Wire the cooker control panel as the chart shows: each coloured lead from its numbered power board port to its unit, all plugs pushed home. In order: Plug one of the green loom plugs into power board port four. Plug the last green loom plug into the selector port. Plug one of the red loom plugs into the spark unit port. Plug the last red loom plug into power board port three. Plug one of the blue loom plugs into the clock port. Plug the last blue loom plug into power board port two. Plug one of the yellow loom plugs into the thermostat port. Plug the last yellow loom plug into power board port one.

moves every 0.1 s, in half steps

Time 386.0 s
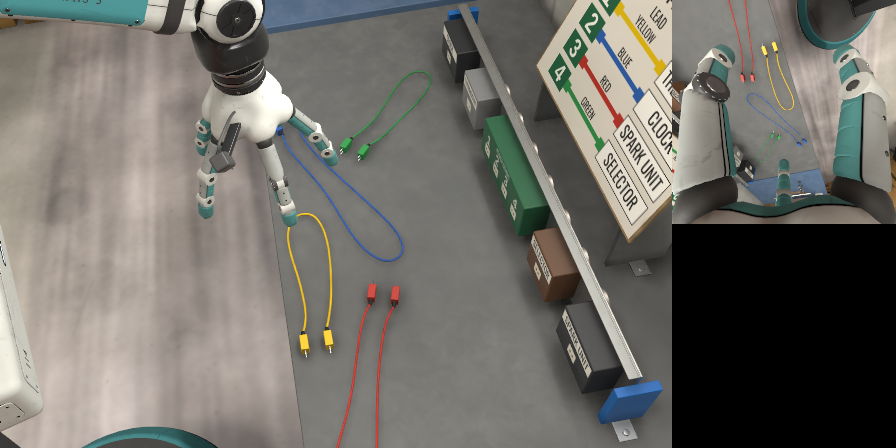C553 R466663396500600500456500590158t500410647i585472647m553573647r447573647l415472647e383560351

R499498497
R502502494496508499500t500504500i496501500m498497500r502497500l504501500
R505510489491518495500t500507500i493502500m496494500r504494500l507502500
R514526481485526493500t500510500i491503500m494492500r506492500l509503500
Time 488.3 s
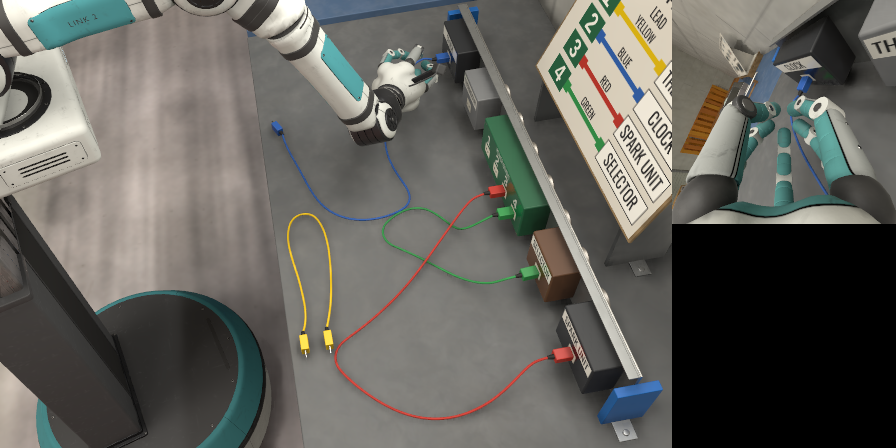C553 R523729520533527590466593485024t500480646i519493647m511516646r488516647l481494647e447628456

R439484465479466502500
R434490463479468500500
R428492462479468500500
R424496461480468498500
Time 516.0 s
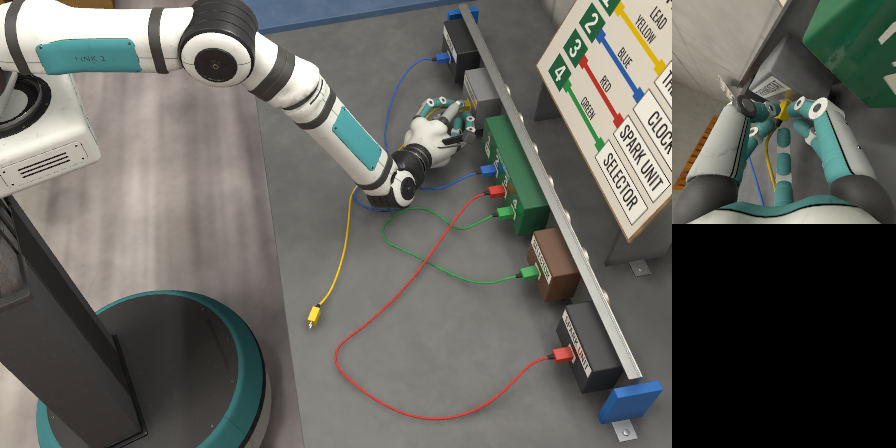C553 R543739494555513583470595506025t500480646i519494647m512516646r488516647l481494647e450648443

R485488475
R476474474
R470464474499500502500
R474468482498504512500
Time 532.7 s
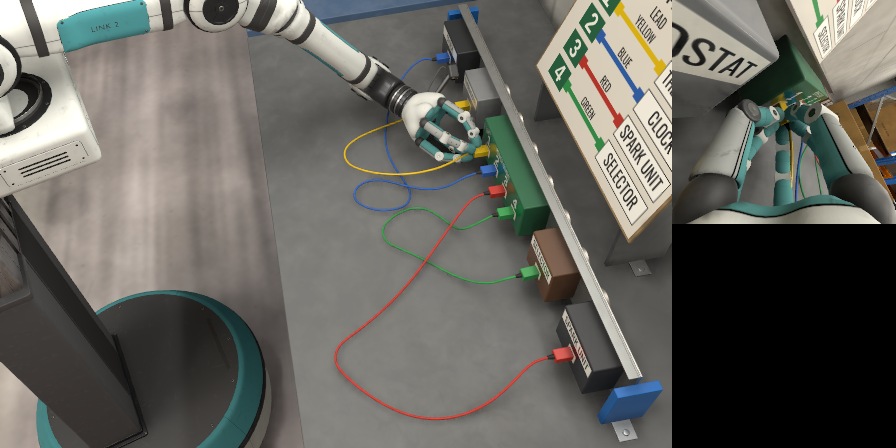C553 R548739471573514433433497426014t500485645i513496646m510512645r489511646l486496646e440655483

Ri507497501m503506502r499507501l494498501
Rt500498501i504499501m502502501r500506501l497499501
Ri501500500
hold
R497498497m499500500r501504501
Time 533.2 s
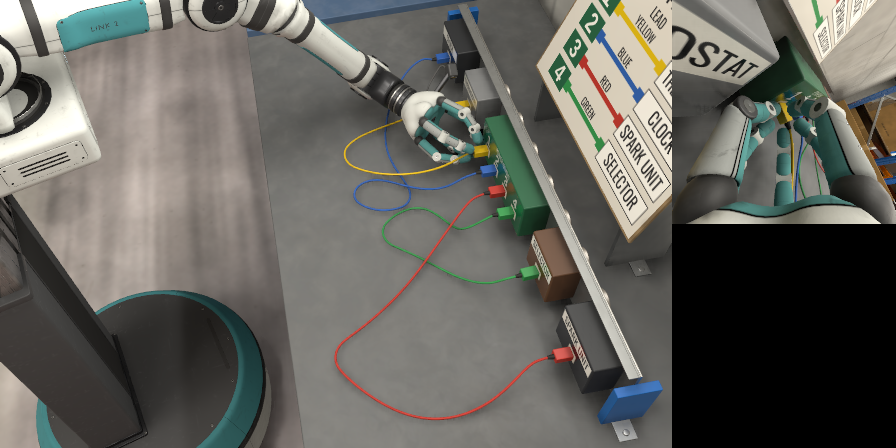C553 R548739472573514433433497426025t500480647i519494647m512516647r488516646l481494647e440655483

R493498504
R488498511
R483494516r501502500
R476488518
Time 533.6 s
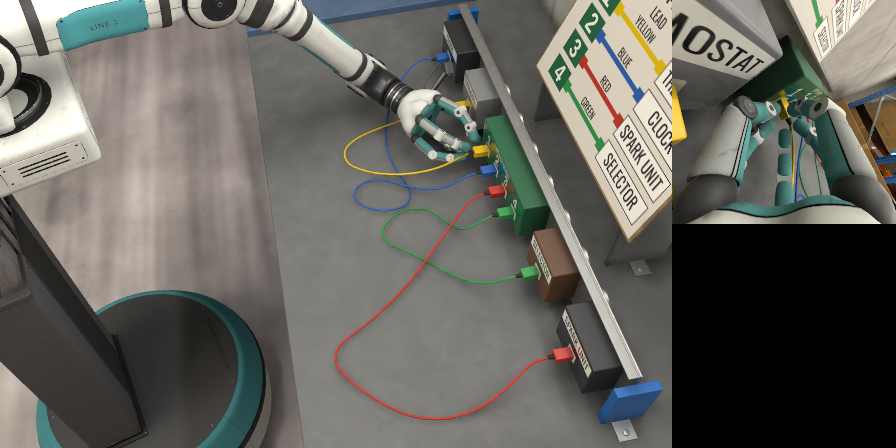C553 R546739474573515433433497426026t500480647i519494647m511517647r488519647l481494647e440654484

R468474516r500498499
R463462512t500499500i501500500m501501500r499499500l499500500
R455450510t500496500i504499500m503504500r497501500l495499500
R449446503t500492500i508497500m505506500r495505500l492497500
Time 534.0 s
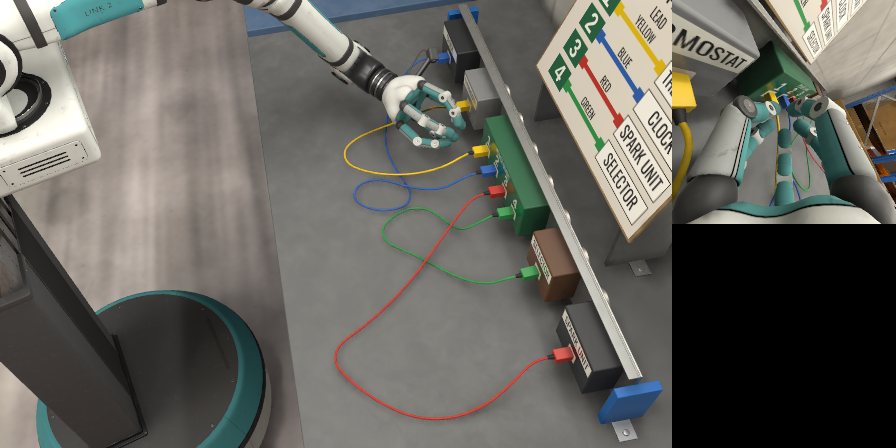C553 R538732478574514434433497425027t500478647i520494646m512517647r488518647l480494647e438642488

R445444496t500491500i509497500m506507500r494507500l491497500
R442444491
R439442486
R439444482r499501500
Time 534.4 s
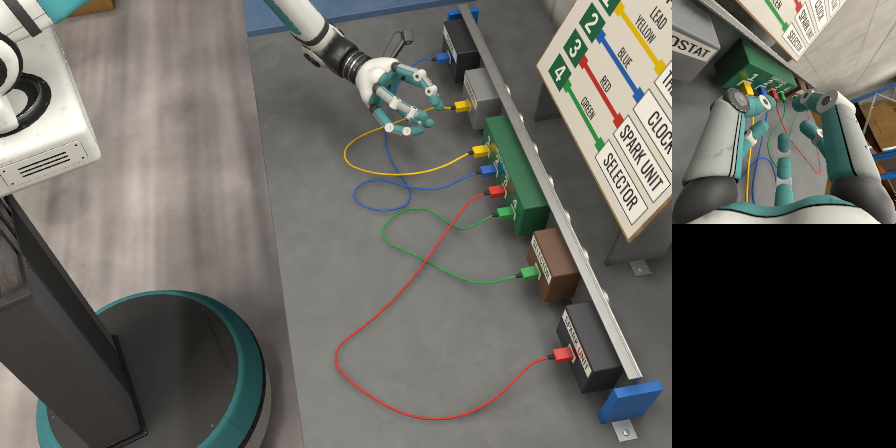C553 R525720477574514434434497425044t500470647i528491646m518524647r482525647l472491647e434624489

R441446480
R445450481
R457458485
R466468488
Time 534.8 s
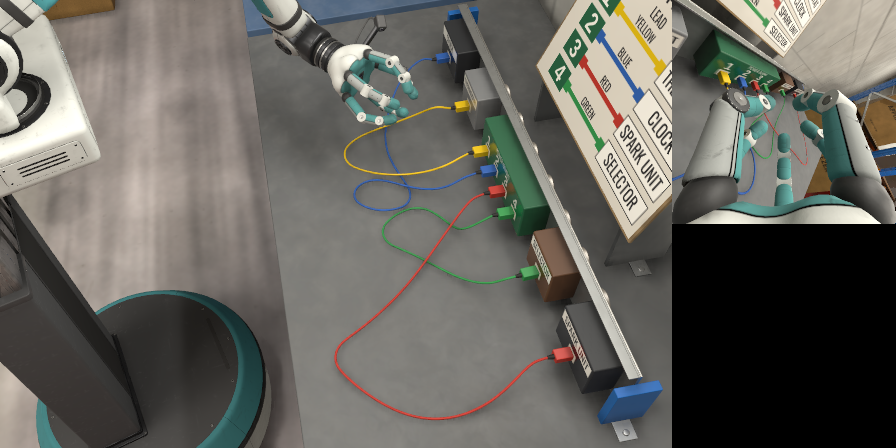C553 R514709473574515434434497425045t500470647i529491647m518524647r482525647l471491647e428610488

R478478491
R485486493
R493492496
R497496497
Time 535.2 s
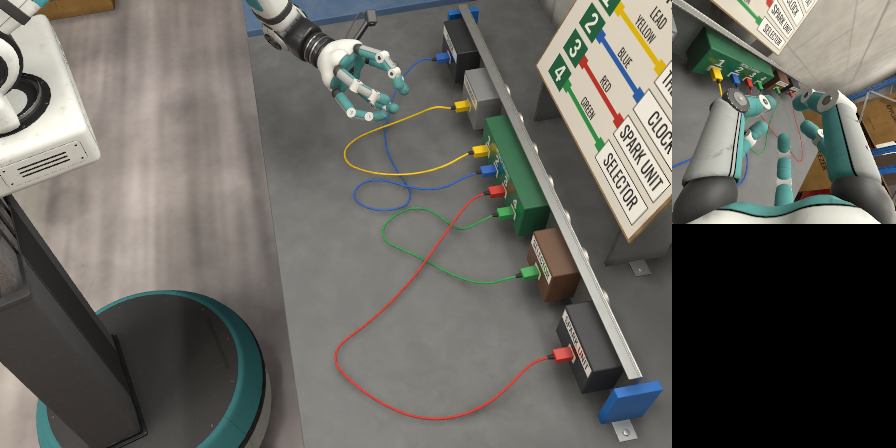C553 R510706472573514434433497426045t500470647i529491647m518524647r482525647l471491647e426606488

hold
hold
R499498498
hold
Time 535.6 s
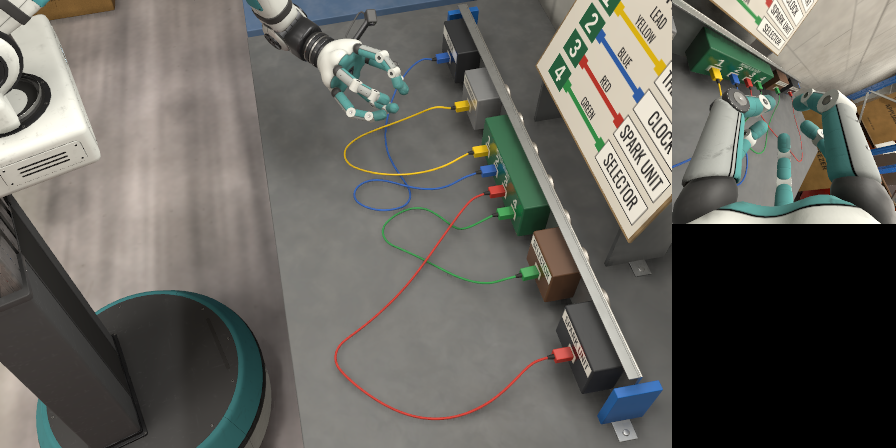C553 R510706472573514433433497426045t500470647i529491647m518524647r482525647l471491647e426606488

hold
hold
hold
hold
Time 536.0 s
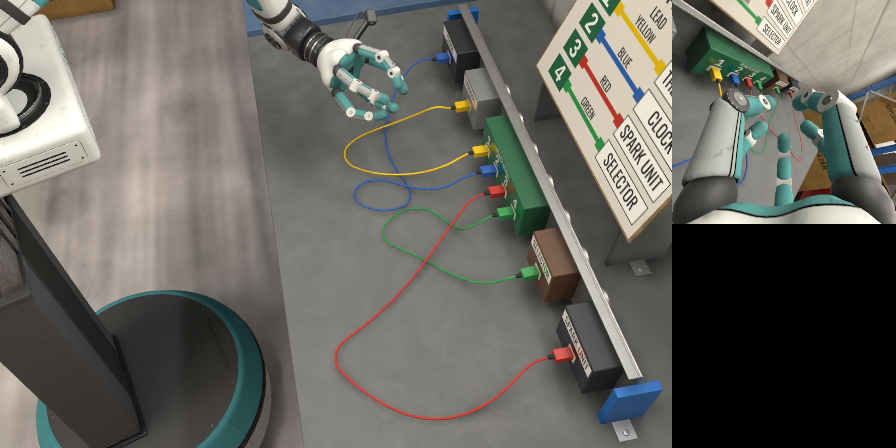C553 R510706473573514433433497426045t500470647i529491647m518524647r482525647l471491647e426606488

done
